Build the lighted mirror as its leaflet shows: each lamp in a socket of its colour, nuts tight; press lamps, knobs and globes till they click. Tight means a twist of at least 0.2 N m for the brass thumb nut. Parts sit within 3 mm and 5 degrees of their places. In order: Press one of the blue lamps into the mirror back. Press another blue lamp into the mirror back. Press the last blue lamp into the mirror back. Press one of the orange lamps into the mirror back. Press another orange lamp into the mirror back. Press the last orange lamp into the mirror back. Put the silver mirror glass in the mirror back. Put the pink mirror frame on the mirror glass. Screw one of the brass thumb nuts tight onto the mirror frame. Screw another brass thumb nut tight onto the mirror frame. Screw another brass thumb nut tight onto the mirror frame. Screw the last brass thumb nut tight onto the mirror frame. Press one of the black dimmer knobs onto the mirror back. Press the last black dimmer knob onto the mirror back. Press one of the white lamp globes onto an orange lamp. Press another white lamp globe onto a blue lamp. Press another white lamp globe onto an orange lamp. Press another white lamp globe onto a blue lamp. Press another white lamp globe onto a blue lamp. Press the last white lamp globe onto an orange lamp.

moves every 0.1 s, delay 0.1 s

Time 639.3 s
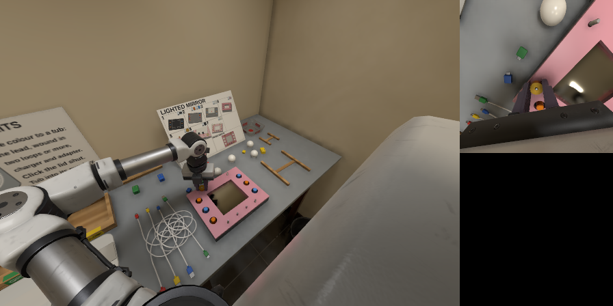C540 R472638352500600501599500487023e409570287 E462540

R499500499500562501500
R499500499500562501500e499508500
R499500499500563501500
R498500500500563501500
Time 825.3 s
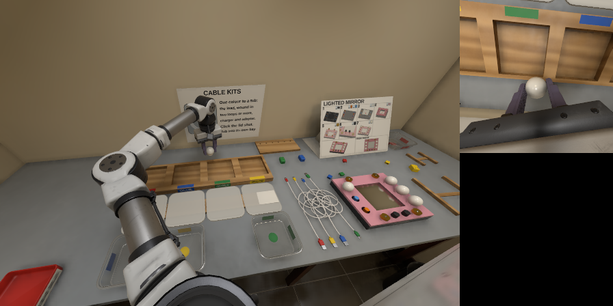C540 R480625396500600500410500456039e435574317 E480540

R562500478500503499500
R561501479499503499500
R561500479500504500500
R561500478500504500500
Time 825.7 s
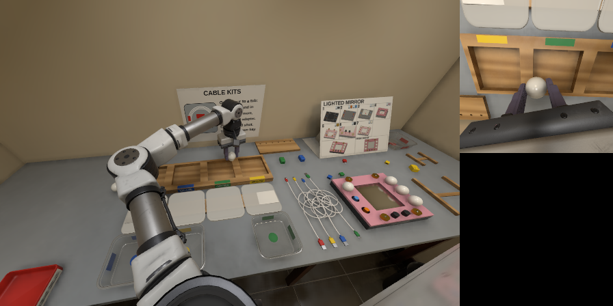C540 R505625387500600500408500461039e441574321 E480540

R561500478500504499500
R561500478499504499500
R561500478500504500500
R561500478500503500500
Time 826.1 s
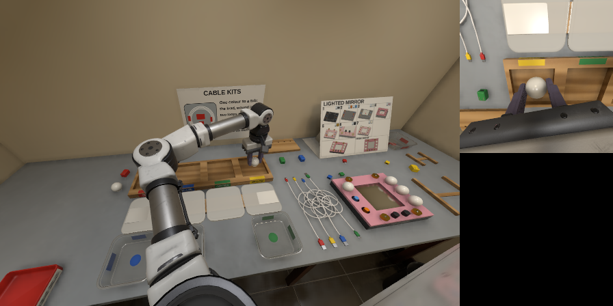C540 R530625378500600500406500466039e452573328 E480540

R561500478500503499500
R561500479500504499500
R561500479500504500500
R561500478500504500500
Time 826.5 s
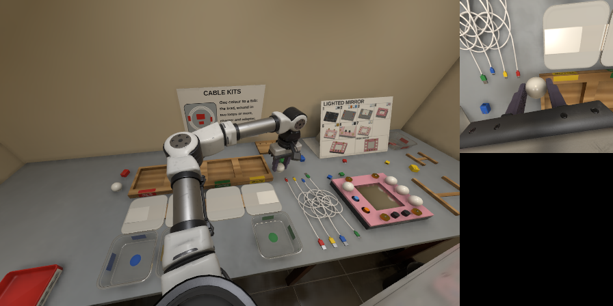C540 R555625369500600500404500471039e469572335 E480540

R560500478500503500500
R560500478500503499500
R561500478500504499500
R561500478500504499500
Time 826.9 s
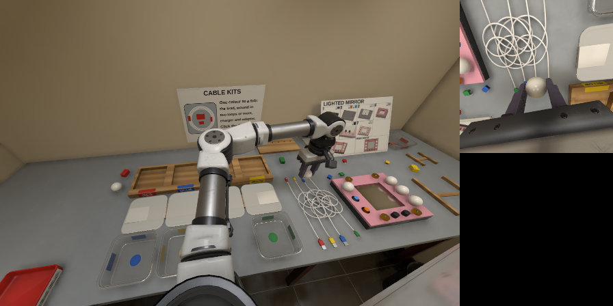C540 R580625359500600500403500476039e490571338 E480540

R561500478500504500500
R560500478501504500500
R560500478501504500500
R556501480501503499500
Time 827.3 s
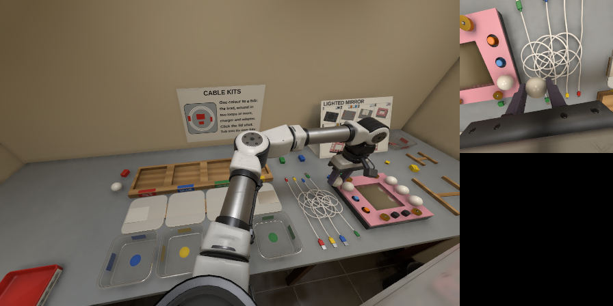C540 R605625350499600500402499481039e514571336 E480540

R550502482500503499500
R535508488
R520513493
R508515498
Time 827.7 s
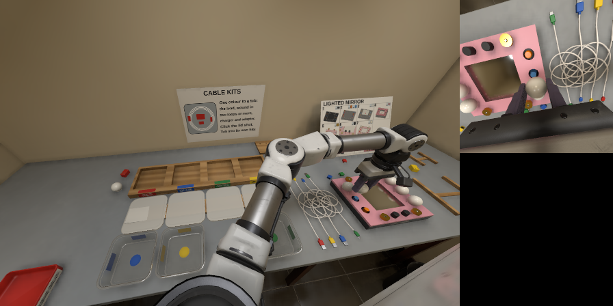C540 R623627344500600500401500484039e534573329 E480540

R502512500
R500506500
R500502500
R500500500
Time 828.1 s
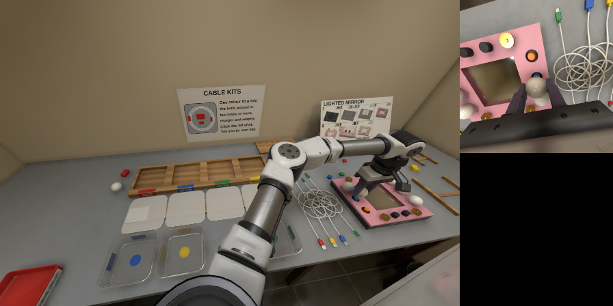C540 R625631343500600500401500484039e535575328 E480540

hold
R500501500
R499505499
R499510498
R499513499
R499512500
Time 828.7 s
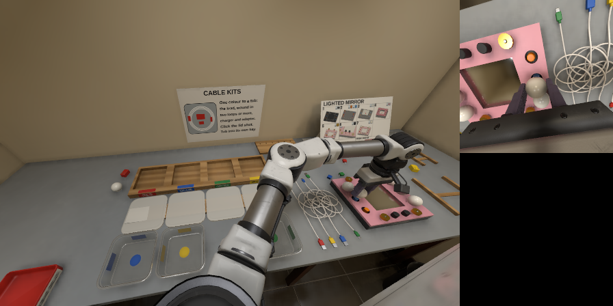C540 R624633343500600500401500485039e535576328 E480540

R499511500
R499510500501501500500
R500509500
R500507500500500500500
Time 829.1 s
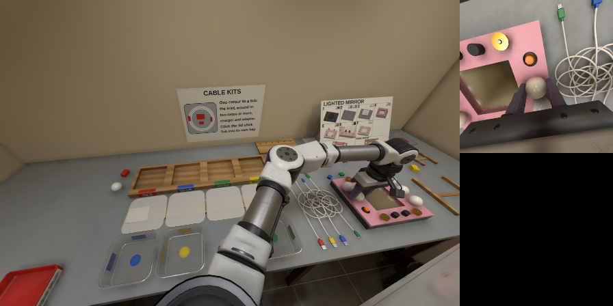C540 R624638343500600500401500485039e535578329 E480540

R500502500
R500499500
hold
hold
hold
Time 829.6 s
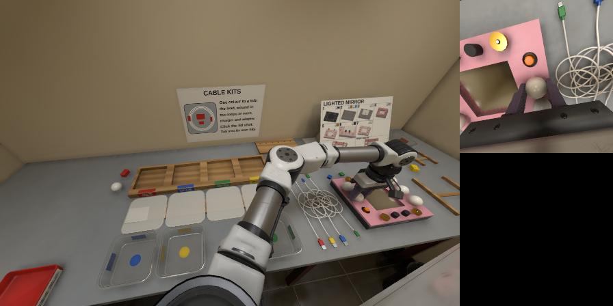C540 R624639343500600500401500485039e535579329 E480540

R500498500500500500515
R500498500500500500511
hold
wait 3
R500500500
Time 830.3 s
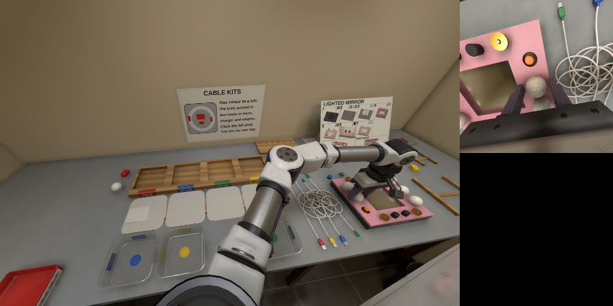C540 R624638343500600500401500485050e535579329 E480540

R500494500
R499486500500500500504
R495478500
R488475501500499500500
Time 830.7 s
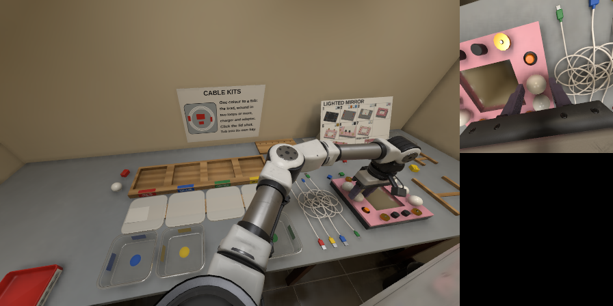C540 R624634343500600500401500485050e535577329 E480540

R473481502500498500500
R457489503500497500500
R444497504500496501500
R438499504499495501500
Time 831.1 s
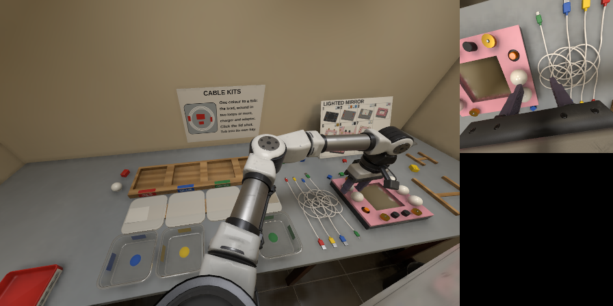C540 R611628344500600501402501482054e524573333 E480540

R435500504499495500500e435501512
R434500505499495500500
R435501505500495500500
R435501504500495501500
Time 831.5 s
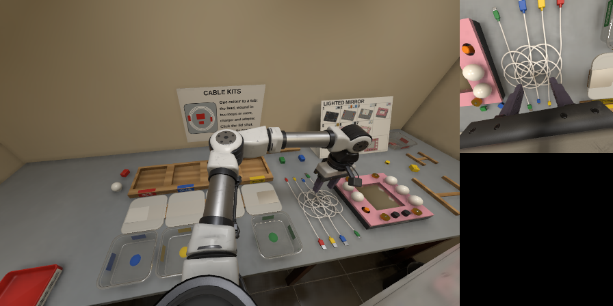C540 R584627346501600500403501475054e497572338 E480540

R435500504499495501500
R435500505499495501500
R435501505499495500500
R434501504500495500500
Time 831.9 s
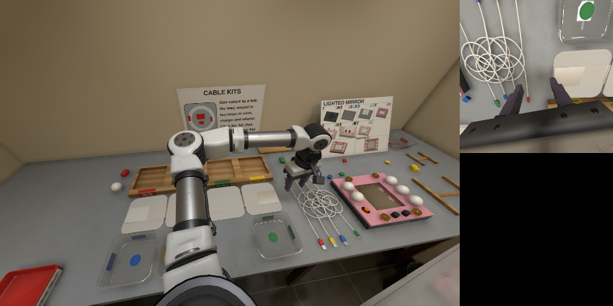C540 R558627347500600501405500468054e472571335 E480540

R434500504500495501500
R435500504500496501500
R436500504499496501500e448507469
R435500504499495500500e449507464
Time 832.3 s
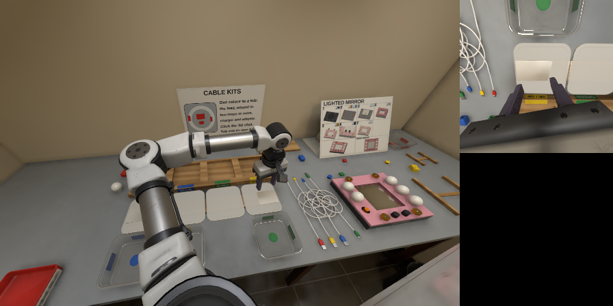C540 R531627349500600501407500462054e447571325 E480540

R435500504499495500500e454506462
R435500504500495501500
R436501504500495501500
R435501505500495501500
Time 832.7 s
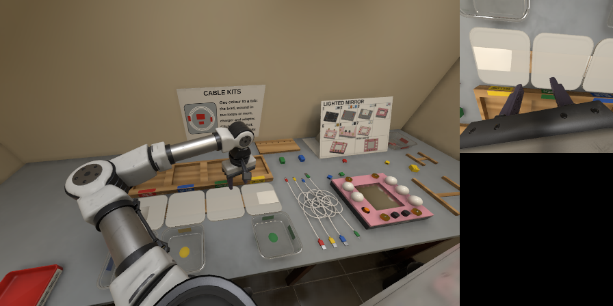C540 R504628351500600500410500456054e427574309 E480540

R435500505500495500500
R435500504500495500500
R435500504500495501500
R435500504500496501500
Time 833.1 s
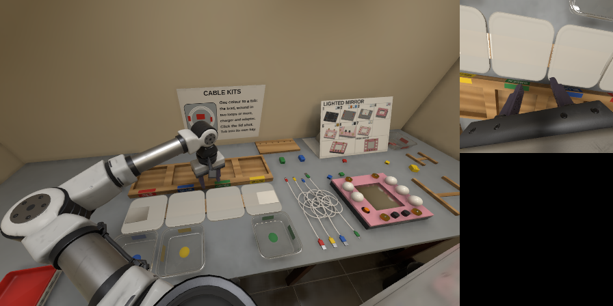C540 R478628353501600500414501449054e414576291 E480540

R435500504500495501500
R436500504500495500500
R436500504500495500500
R436500504500495501500
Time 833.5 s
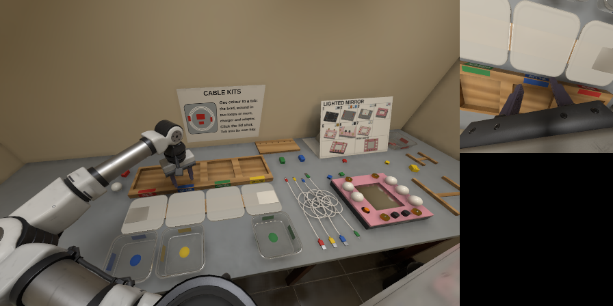C540 R451628355501600500417501444054e408577277 E480540

R435500504500495501500
R436500504500495501500e496505486
R435500504500495500500
R436500504500496500500
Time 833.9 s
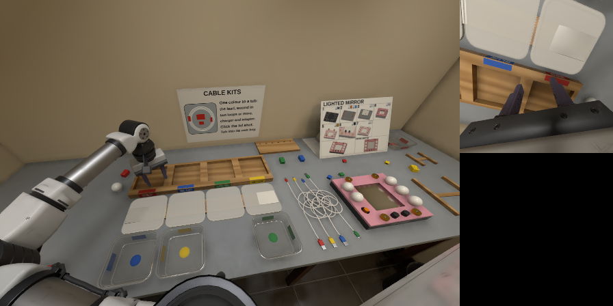C540 R425628357500600500421501438054e406579269 E480540

R435500504500496501500
R436500504500495501500
R436500504500495501500
R437500504500495501500
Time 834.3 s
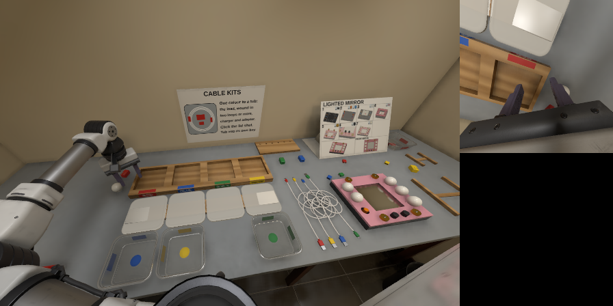C540 R398629358501600500426501433054e405579268 E480540

R442501504500496501500
R451503504500496501500
R467510504
R483517503
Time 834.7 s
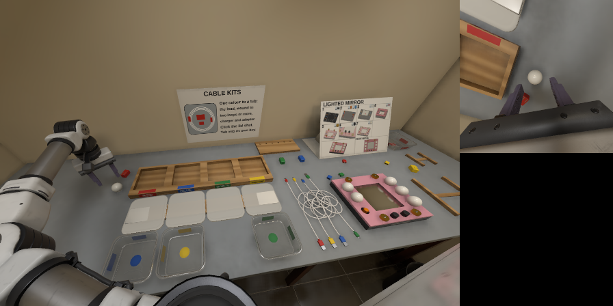C540 R375629360501600500430500429054e407579275 E480540

R494518502
R498513501
R500507501
hold
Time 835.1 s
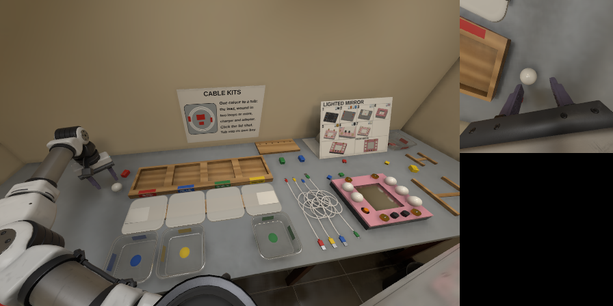C540 R372636360500600500430500429054e408581277 E480540

hold
hold
R503500501500494500500
R506500502501489500500
R510501504501484500500
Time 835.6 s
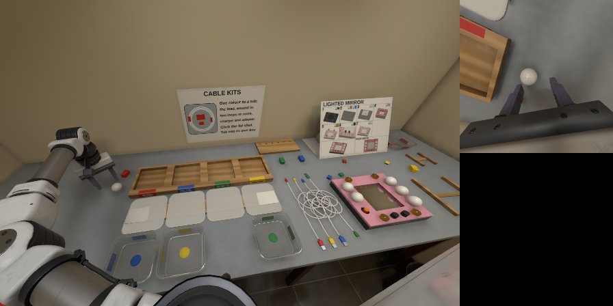C540 R373636360500600500432500427054e408582277 E480540

R511503505500481500500
R508512504500486500500
R504520502500493500500
R501523500
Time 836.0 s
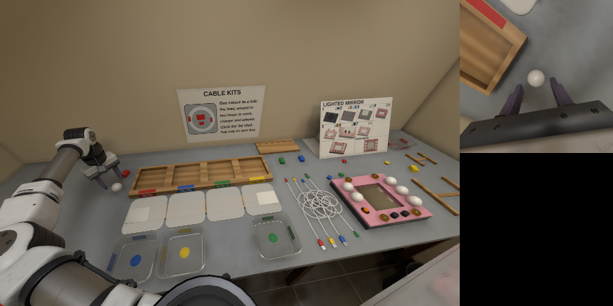C540 R376638362500600500450500413054e408583277 E480540

R500519500500499500477
R500512500500500500500
hold
R500501500
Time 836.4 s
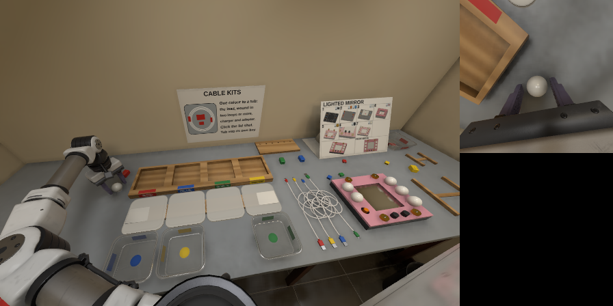C540 R377646362500600500452500412054e408586277 E480540

hold
hold
hold
hold
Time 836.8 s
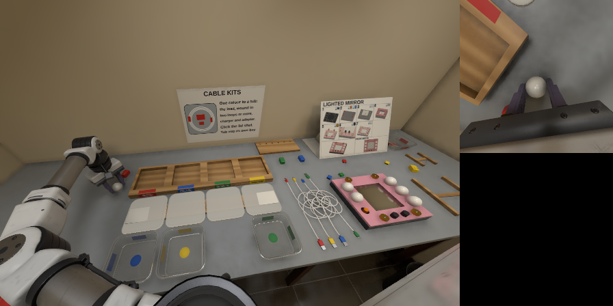C540 R377646362500600500452500412039e408587277 E480540

hold
R500493500
R500484500
R500470500
R501460499
R505460499
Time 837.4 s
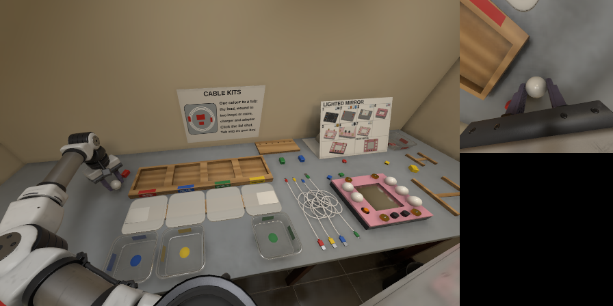C540 R377640362500600500452500412039e408583277 E480540

R511467499500501500500
R527480497500503500500e497494491
R543490495500505499500
R555497494500506499500
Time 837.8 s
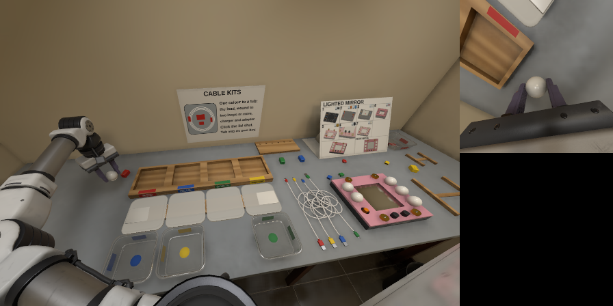C540 R382626361499600501450500413039e407577275 E480540

R560499494500506499500
R564501493500507500500
R565501493500507499500
R565501493500507499500
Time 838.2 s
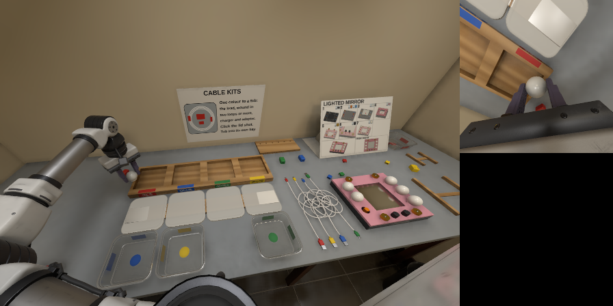C540 R406625358499600501443500418039e405577268 E480540

R565501493499507499500
R565501493499507499500
R565500493500507499500
R565500493500507499500
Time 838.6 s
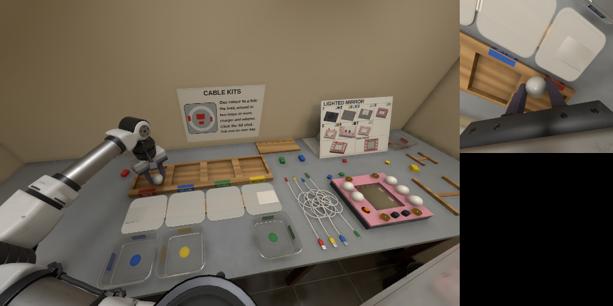C540 R432625355500600500435500424039e406576269 E480540

R565500493500507500500
R564500493500506500500e508501526
R564500493500506499500e510501529
R564501493500507499500
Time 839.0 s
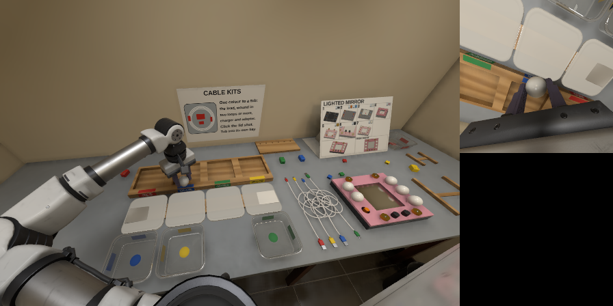C540 R459625352499600501428500430039e408575277 E480540

R564501493500507499500
R565500492499507499500
R565500492499507499500
R564501493500507500500
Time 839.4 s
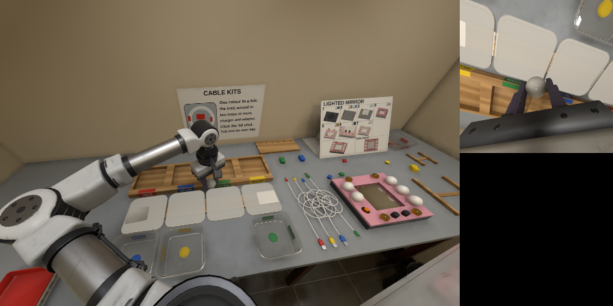C540 R485625349500600500422500438039e415574292 E480540

R564501493500507500500
R564500492500507500500
R564500492500507499500
R564500493500506499500
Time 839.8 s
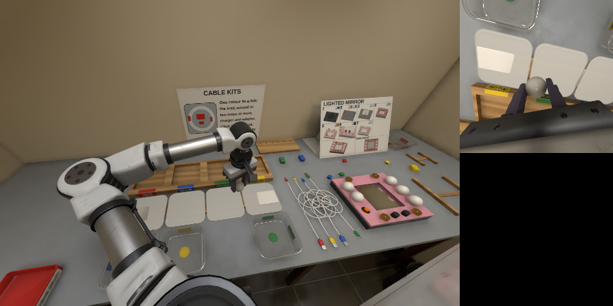C540 R511625345499600500416499446039e429571310 E480540

R563500493500506499500
R563500492500507500500
R564500492501507500500
R564500493501507499500
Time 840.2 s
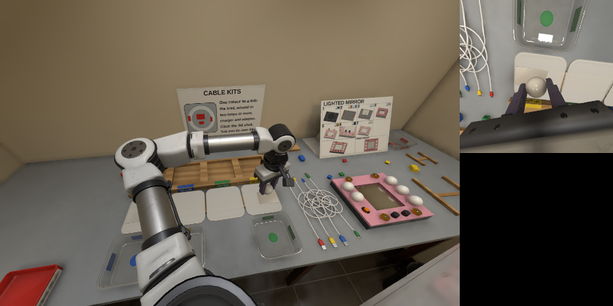C540 R537625342499600500411499454039e449569326 E480540

R564500493500507499500
R563500492500507499500
R564500492500506500500
R564500492500506499500e562504509
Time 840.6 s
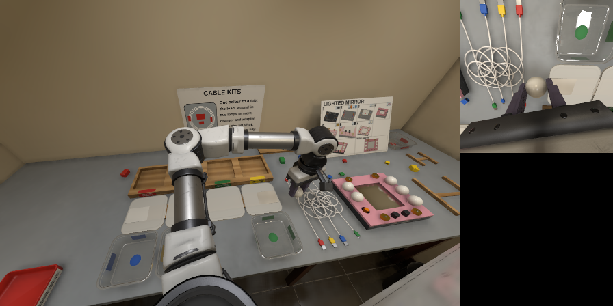C540 R564625339499600500407499463039e474568335 E480540

R563500492500507499500e562504504
R563500493501507499500e561505500
R563500493501507500500e563503495
R563500493501507500500
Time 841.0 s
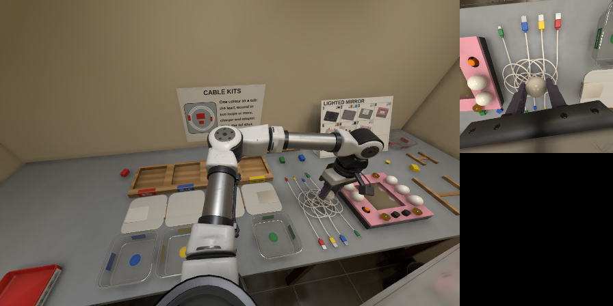C540 R590625336500600500404500472039e500569337 E480540

R562501493500507499500
R558500494500506499500
R552502494501505499500
R537508496501504499500
